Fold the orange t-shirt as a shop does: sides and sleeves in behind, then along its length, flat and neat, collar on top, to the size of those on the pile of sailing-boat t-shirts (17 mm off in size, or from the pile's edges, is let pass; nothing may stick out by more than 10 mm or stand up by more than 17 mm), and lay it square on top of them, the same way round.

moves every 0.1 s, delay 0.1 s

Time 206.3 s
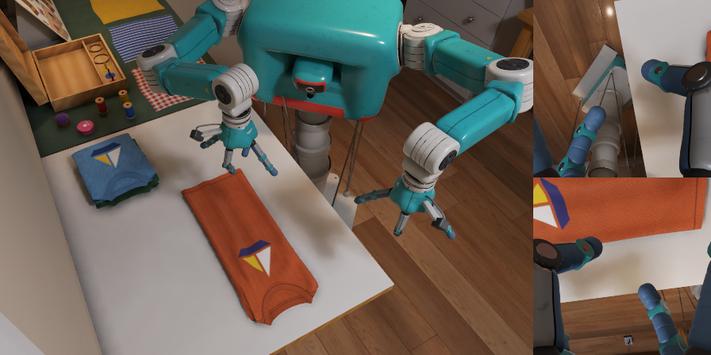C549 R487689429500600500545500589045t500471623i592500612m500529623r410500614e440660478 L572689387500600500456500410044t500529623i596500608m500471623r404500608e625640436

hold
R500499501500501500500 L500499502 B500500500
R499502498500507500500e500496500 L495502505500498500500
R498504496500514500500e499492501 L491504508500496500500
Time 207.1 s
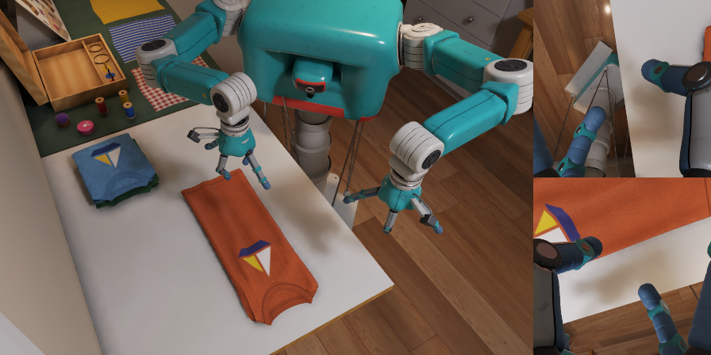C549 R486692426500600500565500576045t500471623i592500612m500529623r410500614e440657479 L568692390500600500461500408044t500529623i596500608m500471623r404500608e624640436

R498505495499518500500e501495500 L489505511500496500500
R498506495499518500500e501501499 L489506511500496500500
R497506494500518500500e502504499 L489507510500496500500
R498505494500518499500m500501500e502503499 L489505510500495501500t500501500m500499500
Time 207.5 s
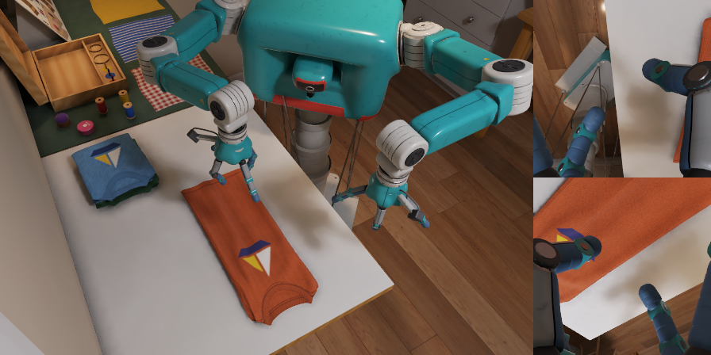C549 R485695423500600500585500553046t500470623i592500612m500530623r410500614e440655479 L562695395499600500467500406046t500530623i596500608m500470623r404500608e623640435

R498506495500518500500 L489506511500495501500
R497505495499518500500 L489505511500496500500
R498505495499517500500 L488505511500496500500
R497505495500517500500t500499500 L488506510499496500500
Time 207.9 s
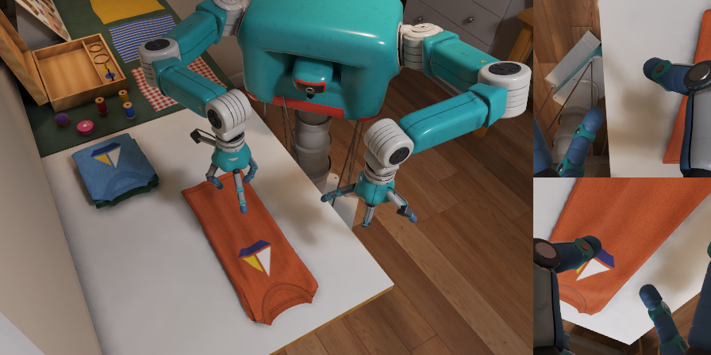C549 R484698421500600500596500528047t500470623i592500612m500530623r410500614e441656478 L557698399499600500474500404048t500530623i596500608m500469623r404500608e621641435

R498505495500518500500 L489506510500496500500
R498505495500518500500 L489506511500496501500
R498506495499518500500 L489506511500496501500
R498505494499518500500t500499500m500501500 L489506511500496500500t500501500m500499500
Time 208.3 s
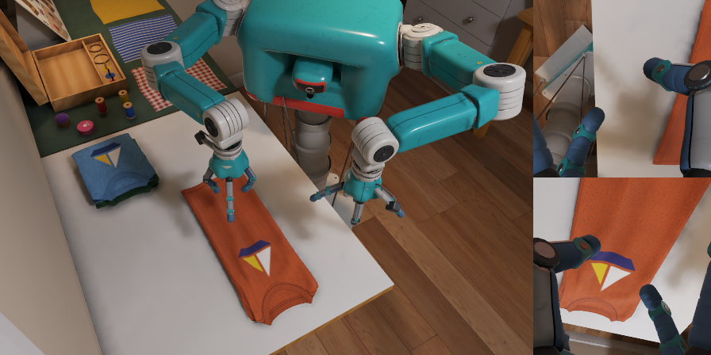C549 R483701418500600501600500501048t500469623i592500612m500530623r410500614e442658478 L552701404498600499480499402048t500531623i596500608m500469623r404500608e618642434

R497505494500518500500 L489506510500496500500
R497505495500518500500 L489506510500496500500
R498506495500517500500m500501500 L489506510500495500500
R498506495499517500500 L489506511500496501500
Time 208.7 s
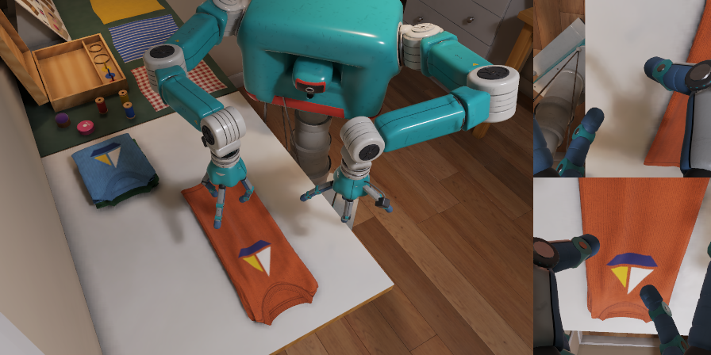C549 R482704415500600500597500474050t500468623i592500612m500531623r410500614e444659477 L547705408498600500486499401049t500531623i596500608m500469623r404500608e615643433

R497505495499518500500e503499498 L489506511499496501500
R497505495500518500500t500499500 L489505511499496500500t500501500m500499500
R498505495500518500500 L488505511500496500500
R498506495500518500500 L488506510500496500500
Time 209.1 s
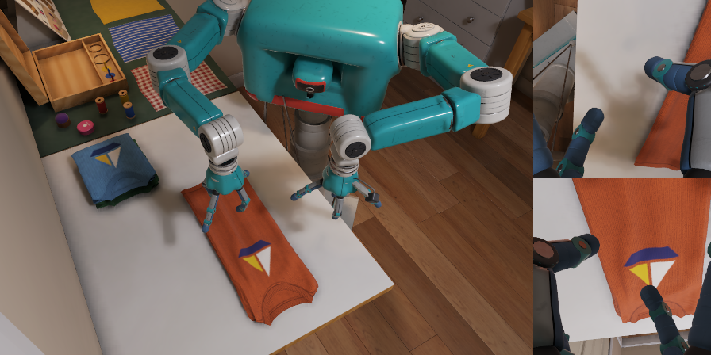C549 R480707413500600500586500449051t500468623i592500612m500532623r410500614e445660476 L542708412498600499492499400050t500532623i596500608m500468623r404500608e612643433

R498505494499518500500 L489506510500496501500
R498505494499517500500m500501500 L489505511500496501500
R497505495500517500500 L490505511500495500500
R497505495500518500500t500499500 L489506510500496500500t500501500m500499500
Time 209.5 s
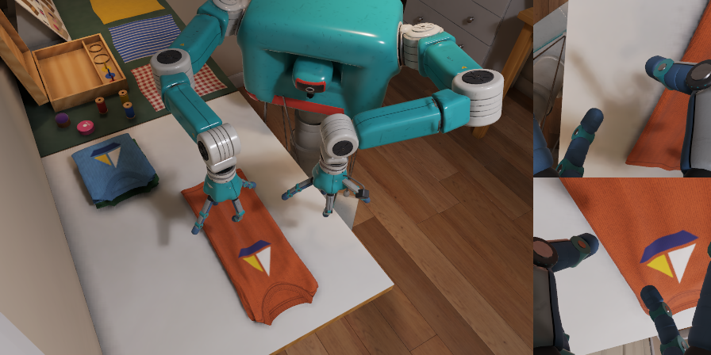C549 R479710410500600500570500428051t500467623i592500612m500532623r410500614e447662475 L537711416497600499499499400051t500532623i596500608m500468623r404500608e608644432

R498505495499518500500m500501500 L488506510500496500500
R498505494499518500500 L489506511500496500500
R497505494500518500500 L489506511500496501500
R498505495500518500500m500501500 L489506511500496501500
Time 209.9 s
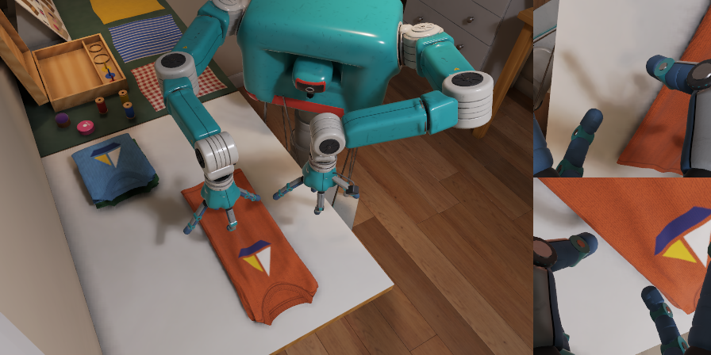C549 R478713407500600500551500414053t500467623i592500612m500533623r410500614e450663474 L533714420498600499504499400053t500533623i596500608m500467623r404500608e604645432

R498505495499517500500 L489506510500495500500
R498506495499517500500 L488506509499496500500
R499509496500511499500 L483509504500497501500
R500512497501506499500 L479511497500498502500
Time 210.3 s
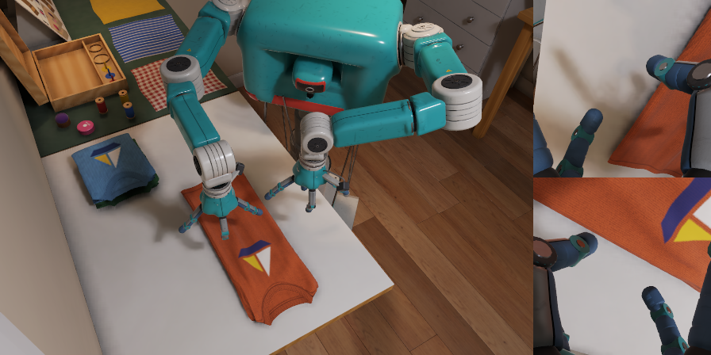C549 R477716404501600500524500403054t500467623i592500612m500534623r410500614e453665474 L527718424497600498511498401053t500533623i596500608m500467623r404500608e599646431

R500514498501503498500 L477513493500499502500
R500514499500502498500 L477513493500499502500
R500514499500503498500 L477513494500499502500
R501514498500503498500 L477512494500499502500
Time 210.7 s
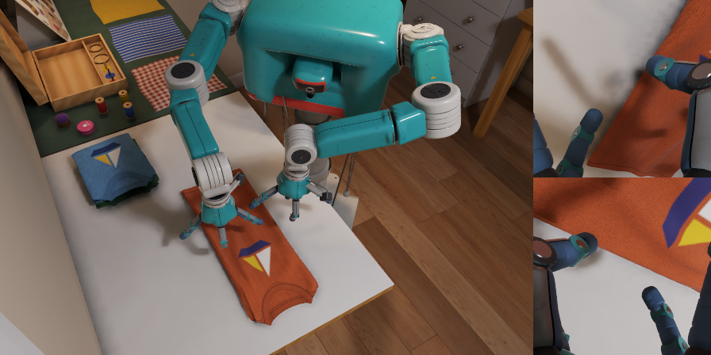C549 R477722403503600501520500402054t500467623i592500612m500534623r410500614e455668473 L518723422495600499513499401053t500533623i596500608m500467623r404500608e590652432

R501514498500503497500 L477513494500499502500
R500514499 L478514494500499502500
R500515500500501499500 L485514496
R501515500 L493514498
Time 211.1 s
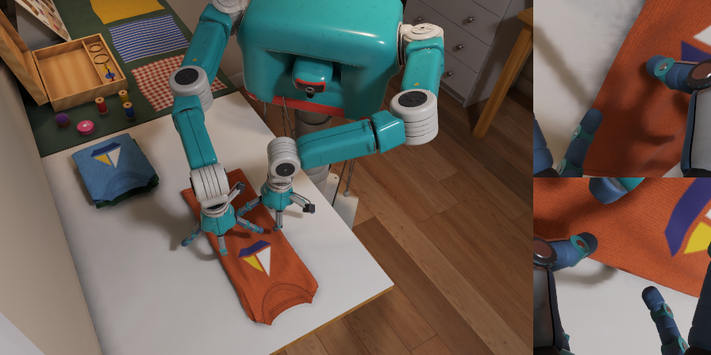C549 R477730402507600501515500401054t500467623i592500612m500534623r410500614e457672473 L507730418492600499514500401053t500533623i596500608m500467623r404500608e580658433

R500509500 L498509499
R500502501 L500502500
hold
hold
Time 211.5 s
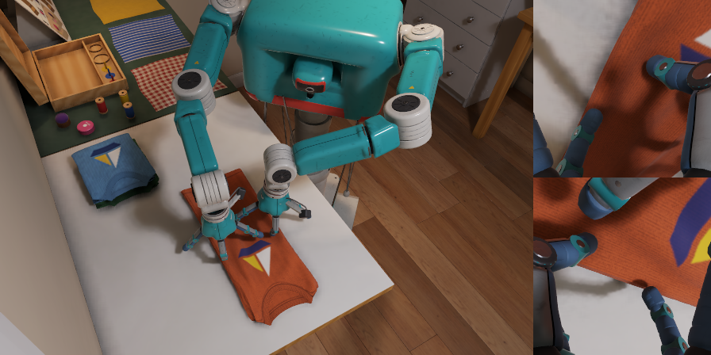C549 R477734402507600501515500401054t500467623i592500612m500534623r410500614e458675473 L506734418492600499514500401053t500533623i596500608m500467623r404500608e578661434

R501502501500498500500 L500502500500497501500
R501505501500495500500 L499506500500495500500
R501507501500494500500 L499507500500494500500
R501506501500495500500 L499506500500494500500
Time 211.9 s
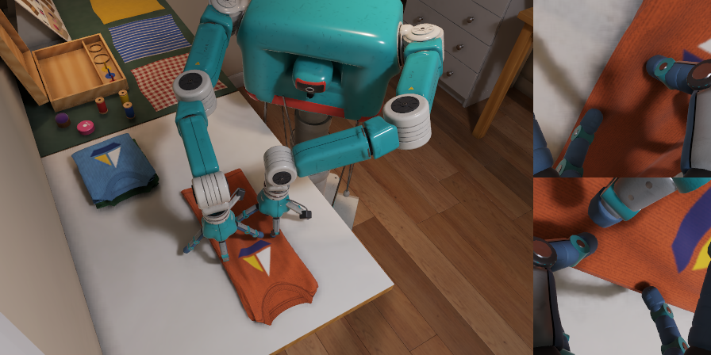C549 R478736402507600501519500402054t500467623i592500612m500534623r410500614e459675473 L506736417492600498519500402053t500533623i596500608m500467623r404500608e578662434

R501503501500497500500 L500503501
hold
Lm500499500
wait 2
R500500501 L500501501m500499500
R500502501 L500502501
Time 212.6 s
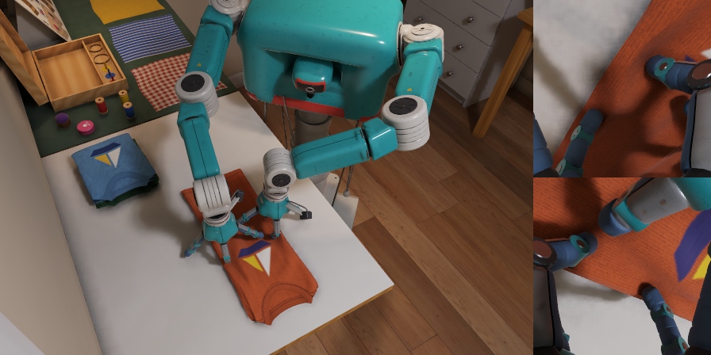C549 R478737402507600502523500403054t500467623i592500612m500534623r410500614e460676473 L505737417492600498523500403053t500533623i596500608m500467623r404500608e577663434

hold
hold
Lt500501500
hold
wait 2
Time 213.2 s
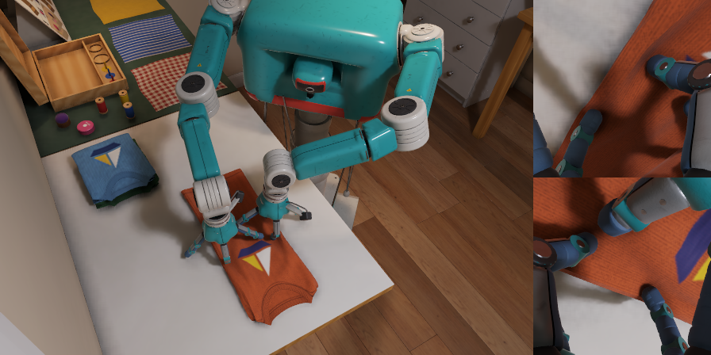C549 R478738403507600502523500403054t500467623i592500612m500534623r410500614e460677473 L505738417492600498523500403054t500534623i596500608m500466623r404500608e577664434

hold
Lt500500499
hold
R501500501 L500501500
R501501501
Lt500500501
L501500501
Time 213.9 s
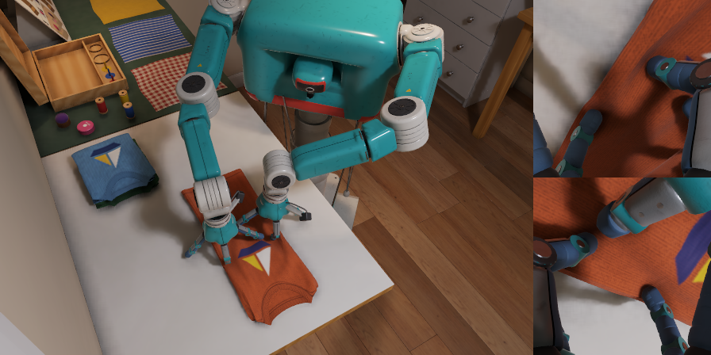C549 R478739403507600502523500403054t500467623i592500612m500534623r410500614e461677473 L505739417492600498523500403054t500533623i596500608m500466623r404500608e577664434

Lt500501501
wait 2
Rm500500499 Lm500500501
R500500501
L500501501
Rt500499499m500501500
hold
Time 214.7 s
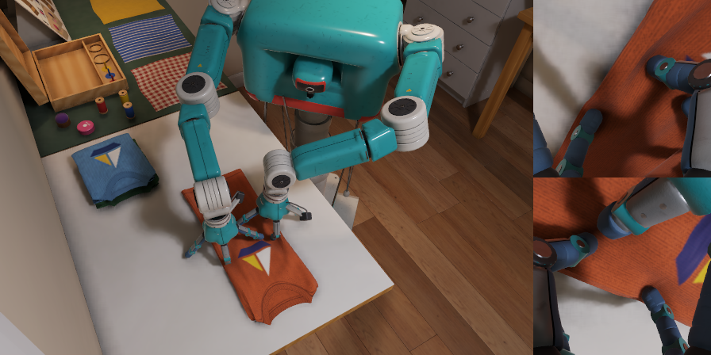C549 R478739403507600502523500403054t500467623i592500612m500534622r410500614e461677473 L505739417492600498523500403054t500533623i596500608m500466623r404500608e577664434

Rm500501501
Rt500504500m500497501r494500494 Lt500496500m500506499
Rt500503501 Lt500495500m500506500
Rt500504501m500496501
Rt500504500m500495500 Lt500495500m500505500
Rt500505500m500495500 Lt500495500m500505500
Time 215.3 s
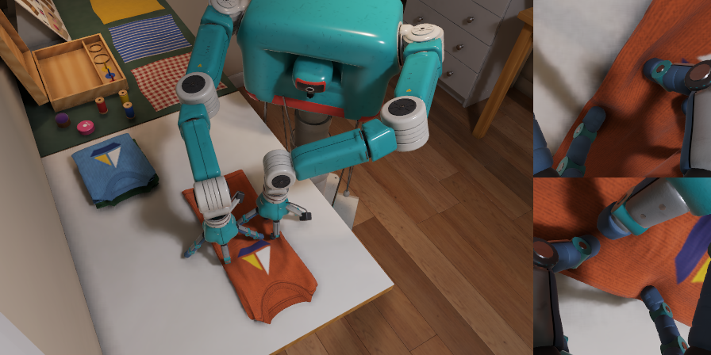C549 R478739403507600502523500403049t500469623i592500612m500532623r408500612e461677473 L505739417492600498523500403046t500530623i596500608m500471623r404500608e577664434

Rt500505500m500495500 Lm500505500
Rt500505500m500495500 Lt500495500m500505500
Rt500505500m500495500 Lt500496500m500505500
Rt500505500m500495500 Lt500496500m500505500
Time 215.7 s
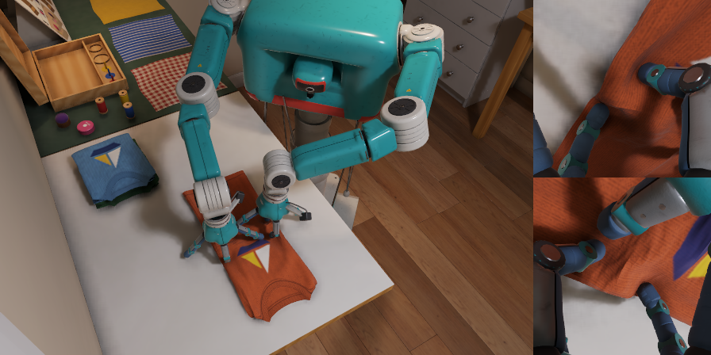C549 R478739403507600502523500403039t500474623i592500612m500527623r408500612e461677473 L505739417492600498523500403036t500525623i596500608m500476623r404500608e577664434

Rt500505500m500495500 Lt500496500m500505500
Rt500505500m500495500 Lt500496500m500505500
Rt500505500m500495500 Lt500496500m500505500
Rt500505500m500495500 Lt500496500m500505500
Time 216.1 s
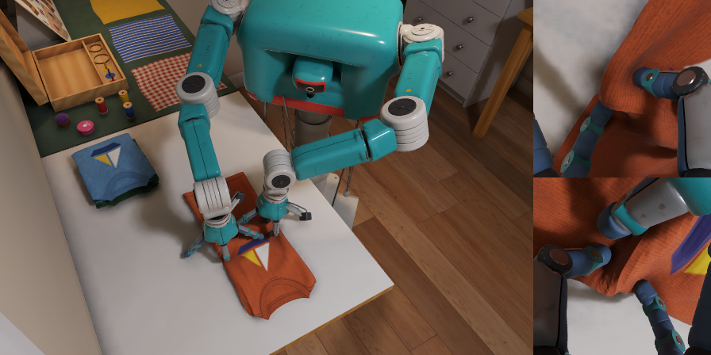C549 R478739403507600502523500403029t500480623i592500612m500522623r408500612e461677473 L505739417491600498523500403026t500520623i596500608m500481623r404500608e577664434

Rt500506500m500495500 Lt500496500m500505500
Rt500506500m500494500 Lt500496501m500505500
Rt500506500m500494500 Lt500496501m500506500
Rt500506500m500494500 Lt500495500m500506500
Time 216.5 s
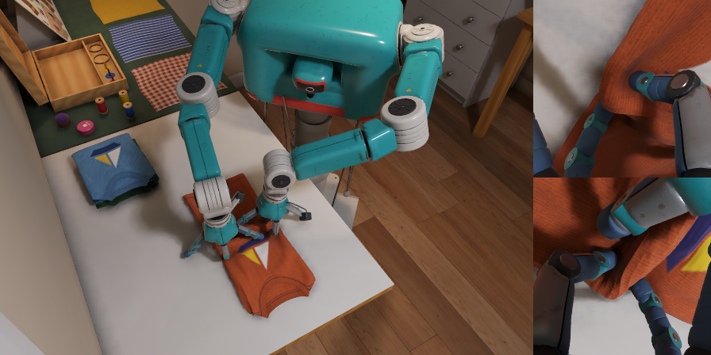C549 R478739403507600502523500403020t500485624i592500612m500518623r408500612e461677473 L505739417491600498523500403018t500517623i596500608m500485623r404500608e577664434

Rt500506499m500494499 Lt500494499m500506499
Rt500507499m500493499 Lt500494499m500507499
Rt500507499m500493499 Lt500495500m500506499
L501501501m500506499
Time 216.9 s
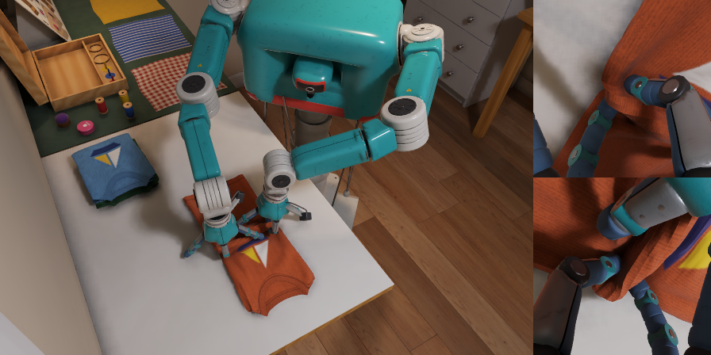C549 R478739403507600502523500403009t500491624i593500612m500513624r408500612e461677473 L505738417491600498523500403008t500511623i596500608m500490624r404500608e577664434

Rt500506497m500492496 Lt500497498m500505497
Rt500510495i501500499m500486493r499500499 Lt500492496i497500502m500512494r501500502
Rt500512493i498500502m500483491r502500502 Lt500489494i495500504m500516491r504500503
Ri496500503r504500503 Lt500490495i495500504r505500504
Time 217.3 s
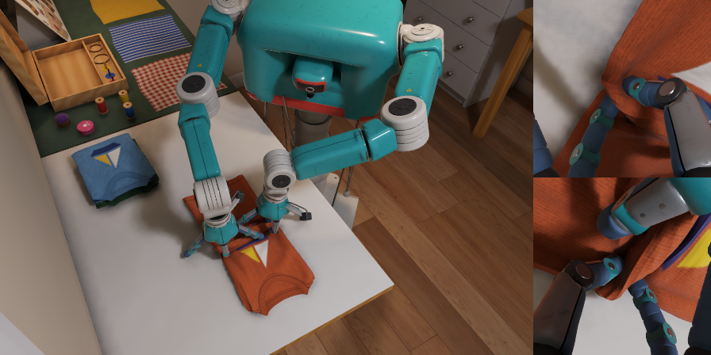C549 R478739403507600502523500403006t500493625i592500612m500512624r408500612e461677473 L505738417491600498523500403005t500510623i595500610m500492624r404500609e577664434

Ri495500503r504500503 Li495500504r505500504
Ri496500503r504500503 Li495500504r505500504
Ri494500504r505500503 Li495500504r505500504
Ri494500504 Li494500504r506500504
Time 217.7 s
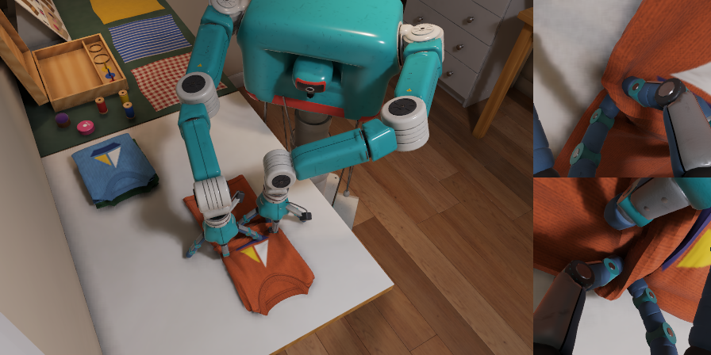C549 R478739403507600502523500403005t500493624i587500616m500511624r412500616e461677473 L505738417491600498523500403004t500509623i590500613m500492624r409500613e577664434

Ri497500502 Li494500504r506500504
Ri498500501r504500502 Li494500503r506500504
Ri499500501r504500502 Li494500503r506500503
Rr505500502 Li494500503r506500503
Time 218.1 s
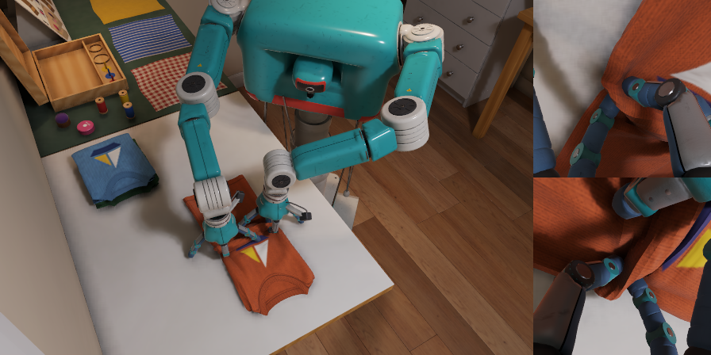C549 R478739403507600502523500403005t500493624i583500619m500511624r417500618e461677473 L505738417491600498523500403004t500509623i583500618m500492624r416500617e577664434

Rr504500502 Li495500503r506500503
Ri502500499r504500502 Li495500502r505500503
Rr503500502 Lr504500502
Li498500501
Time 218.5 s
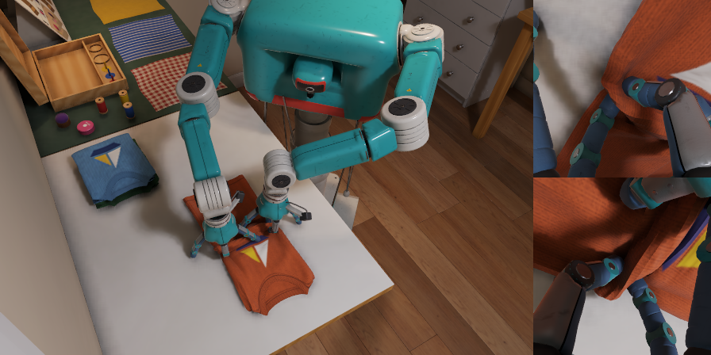C549 R478739403507600502523500403005t500493624i583500619m500511624r423500621e461677473 L505738417491600498523500403004t500509623i577500621m500492624r423500621e577664434

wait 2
R499494501t500513493m500482491r500500499 L500495501t500489494m500516490
R499487501t500514492m500480489 L500488502t500487493m500519489
R499483502t500515491m500480488 L500484502
R499481503e490489501 L500482503
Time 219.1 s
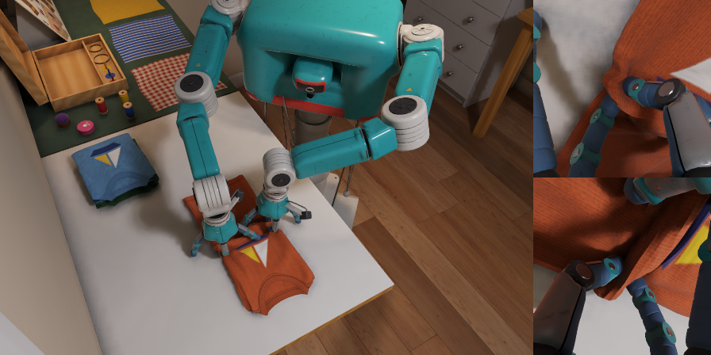C549 R478736403507600502523500403005t500493624i584500618m500511624r425500622e459676473 L505736417492600498523500403004t500509623i576500622m500492624r425500622e577663434

R498478506499501500500m500480488e480487503 L498478505499501500500m500519488
R496474508497501500500r500500501 L496473508498501501500e501481501
R494471510497501500500 L495471510498501501500
R494470511497501500500 L495471510498502501500
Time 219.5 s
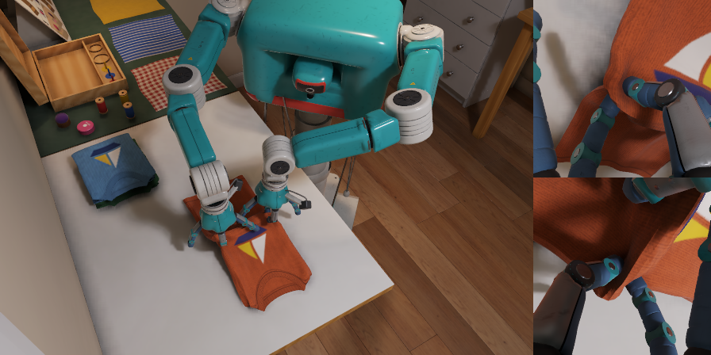C549 R477728404507600500522498403005t500493624i584500618m500511624r424500621e451671474 L504728419491600497522499403003t500509624i576500622m500492624r425500622e578657434

R495472511497501500500 L495472510499502501500
R495472510497502500500 L495472510499502501500
R495471510497502500500r500500499 L495471510498502501500
R496473510497501500500 L496473509498501501500
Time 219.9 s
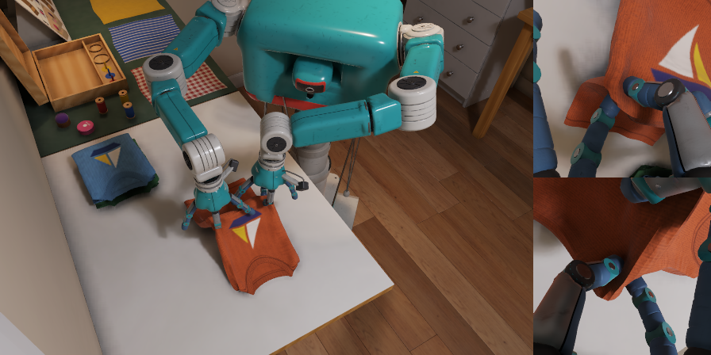C549 R474715408506600495520493402005t500493624i584500618m500511624r424500622e441666478 L502716423489599495520497402003t500509624i576500622m500492624r425500622e578649435

R497483506 L497483506
hold
hold
R501499501r500500501
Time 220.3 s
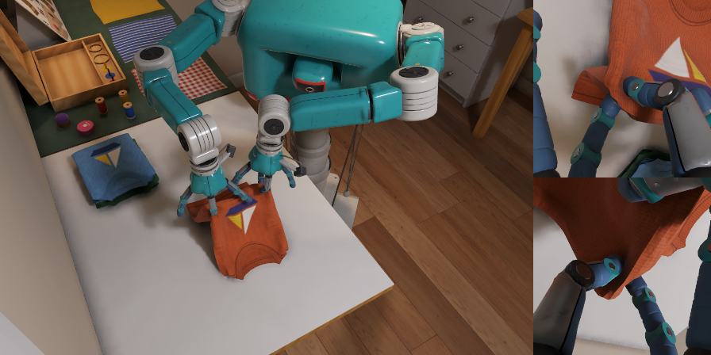C549 R473708411506599492520491402004t500493624i584500618m500511624r424500621e437663480 L500709426488599493519496402003t500509624i576500622m500493624r425500622e578645437

hold
hold
hold
R497487505498501500500 L498487505500502501500
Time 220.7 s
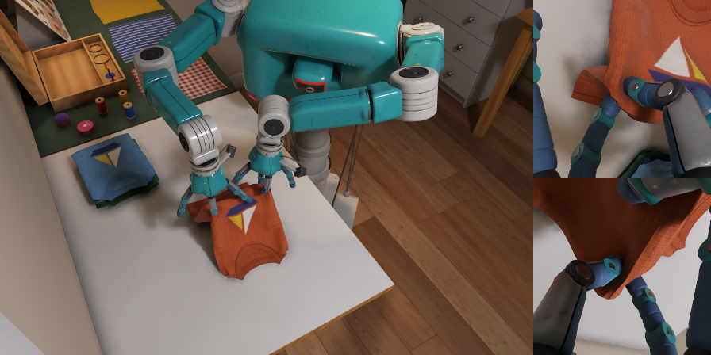C549 R473708411506599492520491402004t500493624i584500618m500511624r424500622e437663480 L500709426488599493519496402003t500509624i576500622m500493624r425500622e578645437

R495474509495502500500r499500499 L495474509500503502500
R493468512494502500500 L494468511500503502500
R494470512495501501500r500500499 L494470511500503502500
R494470510496501501500r501500500 L494470510500504502500
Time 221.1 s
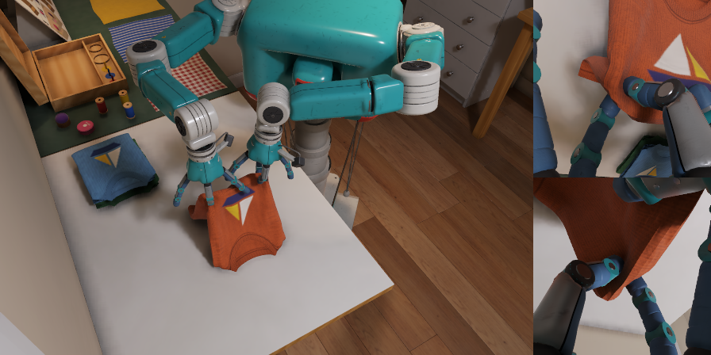C549 R471700414506599486518486403005t500493624i584500618m500511624r424500622e432659483 L499700428486599494516496401003t500509624i576500622m500493624r425500622e578641438

R494471510496501501500e489485510 L494471510500504502500
R494475511496501500500e488487511 L494475511500503502500
R494479512496501500500e488490511 L494480511500502502500
R494483511496501500500e488493511 L494483511499502502500
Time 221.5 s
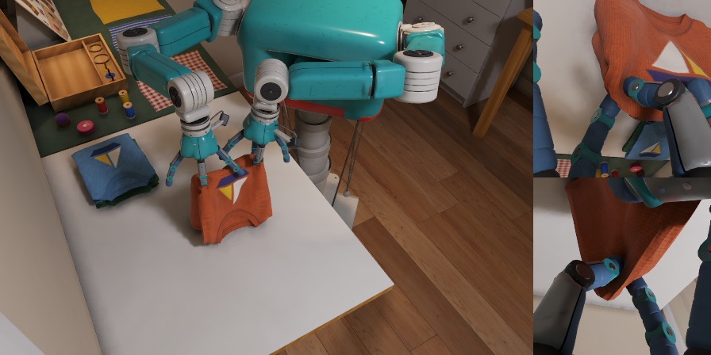C549 R468689418504598480517480404005t500493624i584500618m500511624r425500622e426653487 L496689432483598495511497401003t500509624i576500622m500493624r425500622e577636440

R494483511496501500500 L495483511499503501500
R495483511496500501500 L495482511500503501500
R495483510497500501500 L495483510500502502500
R497489506 L497490506
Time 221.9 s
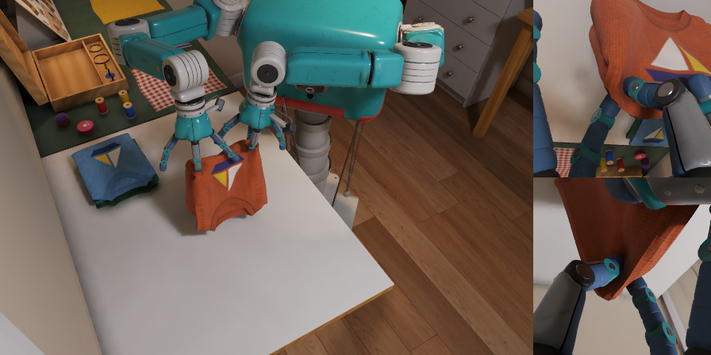C549 R465682422504597474516474405005t500493624i584500618m500511624r425500622e422650492 L493682437481598495507496400003t500509624i576500622m500493624r425500622e575633442

hold
hold
hold
R501498502499500500500
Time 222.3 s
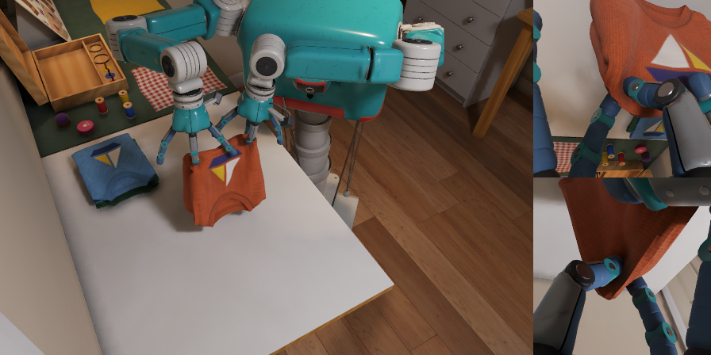C549 R464679423503596473516473405005t500493624i584500618m500511624r425500622e421649493 L492679438479598495506496400003t500509624i576500622m500493624r425500622e575632443

hold
R500499501
hold
hold
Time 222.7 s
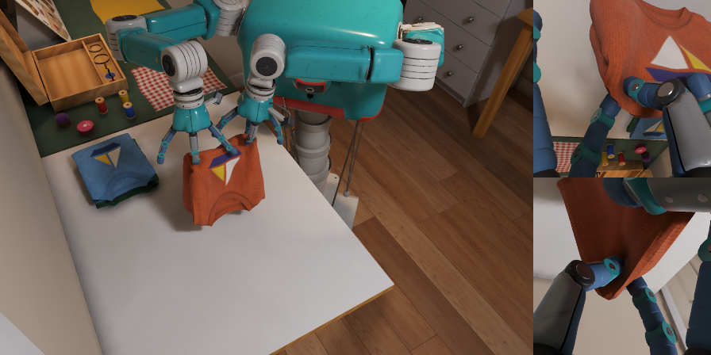C549 R465679423503596472516472405005t500493624i584500618m500511624r425500622e420649494 L492679438479598495506496400003t500509624i576500622m500493624r425500622e575632443

hold
hold
hold
hold
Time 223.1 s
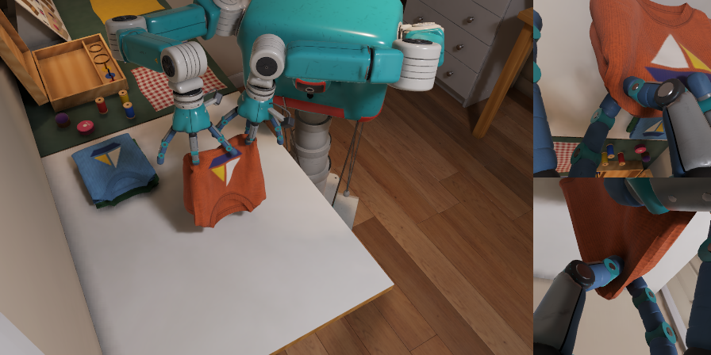C549 R464679423503596472516472405005t500493624i584500618m500511624r425500622e420649494 L492679438479598495506496400003t500509624i576500622m500493624r425500622e575632443

hold
hold
hold
hold
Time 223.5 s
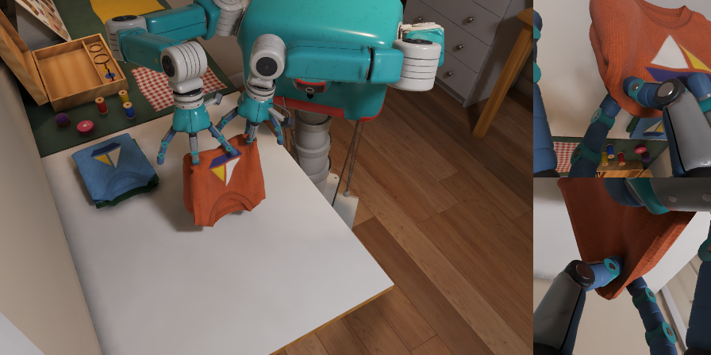C549 R464679423503596472516472405005t500493624i584500618m500511624r425500622e420649494 L492679438479598495506496400003t500509624i576500622m500493624r425500622e575632443

hold
hold
hold
hold
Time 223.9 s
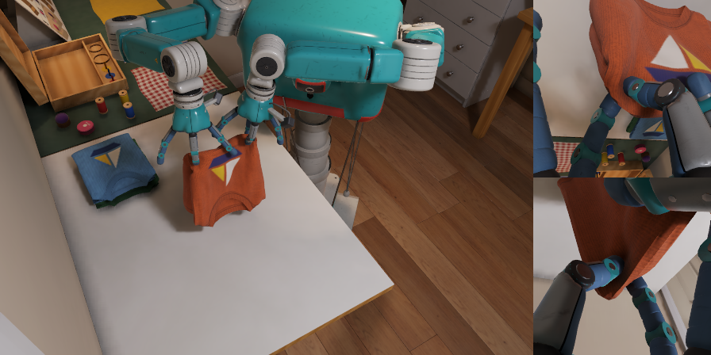C549 R464679423503596472516472405005t500493624i584500618m500511624r425500622e420649494 L492679438479598495506496400003t500509624i576500622m500493624r425500622e575632443

hold
hold
hold
hold
R494498507499502500500 L494498506499503501500
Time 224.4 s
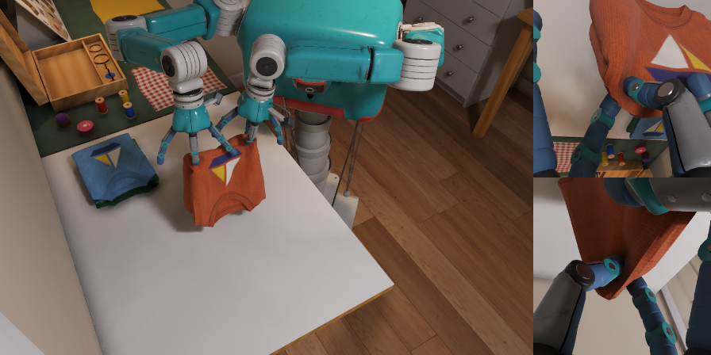C549 R464679423503596472516472405005t500493624i584500618m500511624r425500622e420649494 L492679438479598495506496400003t500509624i576500622m500493624r425500622e575632443

R487498514497504500500 L488498510498507501500
R483498517496505499500 L486498513498508501500
R484499516496505499500 L486499513499507502500
R486499515496505500500 L487499511499507502500
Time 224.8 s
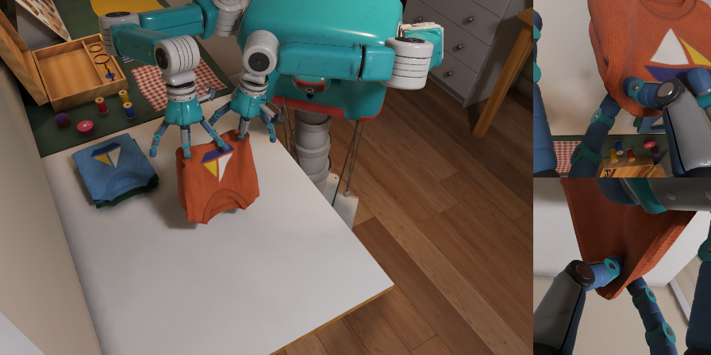C549 R459679428502595468510468406005t500493624i584500618m500511624r425500622e415650499 L487679442477597495497494400003t500509624i576500622m500493624r425500622e572632444

R485499516497505500500 L487499511499508502500
R484499517497505500500 L487498512499507502500
R485498516496505500500 L487499513499507502500
R486498515496505500500 L487499512498507502500
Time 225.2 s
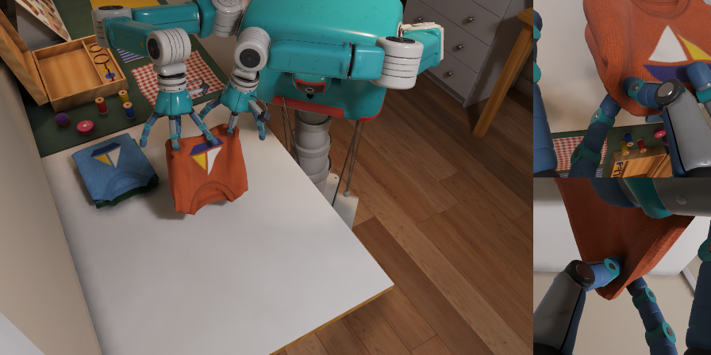C549 R452679435500593463503463407005t500493624i584500618m500511624r425500622e409650507 L481679447474596496487492401003t500509624i576500622m500493624r425500622e567633446

R486499514497505499500 L487499511499507502500
R491499510 L492498507499505501500
R498498504499501500500
R501498501
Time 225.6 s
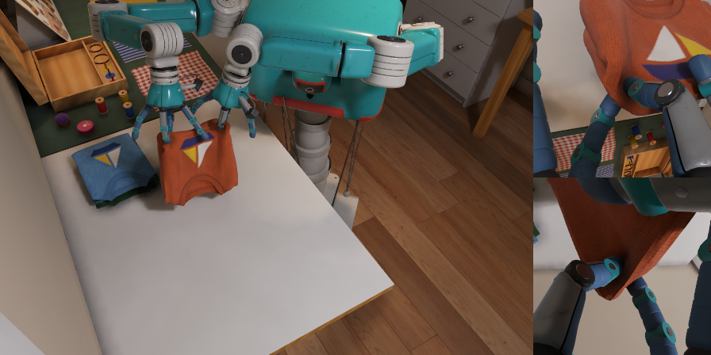C549 R447679439498591460498460409005t500493624i584500618m500511624r425500622e404651515 L477679450472596497478490403003t500509624i576500622m500493624r425500622e563634448

hold
hold
hold
hold
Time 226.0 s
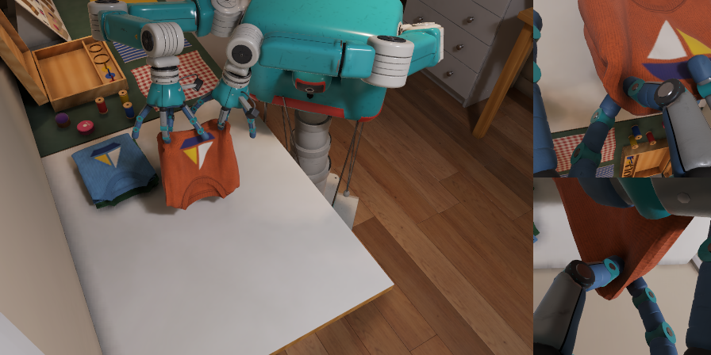C549 R447679439498591459498459409005t500493624i584500618m500511624r425500622e404650515 L477679450472596497479490403003t500509624i576500622m500493624r425500622e563634448

hold
hold
hold
R502499499 L501498500 B500500499
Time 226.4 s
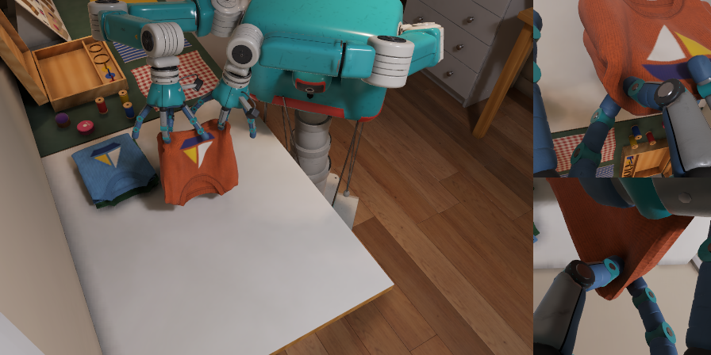C549 R447679439498591459498459409005t500493624i584500618m500511624r425500622e404650515 L477679450472596497479490403003t500509624i576500622m500493624r425500622e564634448

B500500497
L502499500500499500500 B500500494
R501498500 B500500491
R503497500500499500500 L503498501 B500500490
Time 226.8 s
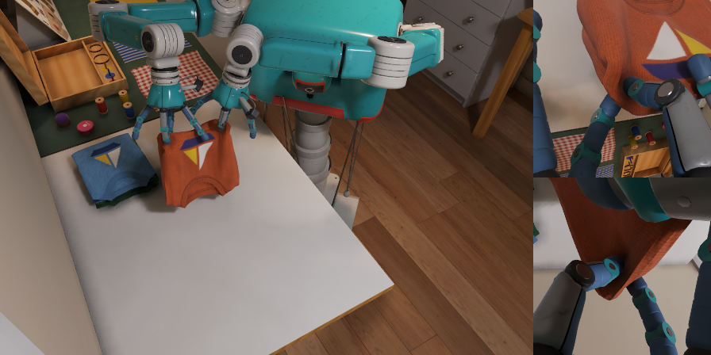C549 R447679439498591459497459409005t500493624i584500618m500511624r425500622e404651515 L477680450472596497479491403003t500509624i576500622m500493624r425500622e564634448

R504498498 L504498499500499500500 B500499488
R505499496500498500500 L505499497 B500499487
R506499495500498500500 L505499497500498500500 B500498485
R507498494500498500500 L506498497500498500500 B500498484
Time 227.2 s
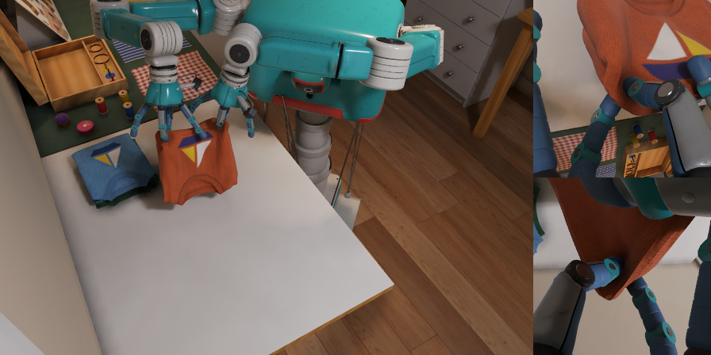C549 R446679441497591460496460409005t500493624i584500618m500511624r425500622e405651518 L476680451472596497477491403003t500509624i576500622m500493624r425500622e562634446

R509498492499497500500 L508498496500497500500 B500497484
R510498491499497500500e506497490 L509499494500497500500 B500496483
R510498490500497500500 L509499494500497500500 B500496481
R510498491500497500500 L509498494500497500500 B500495480
